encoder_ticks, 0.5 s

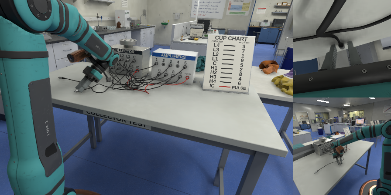R joints -8 3 115 31 102 -144, 493 171 17, -64 42 -64, -55 -83 0, 27. Camera -182 -386 364, 86 26 -43, 30 -95 3
1962,2080,3362,2401,3209,412,27

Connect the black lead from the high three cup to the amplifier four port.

1963,2078,3361,2400,3213,414,0
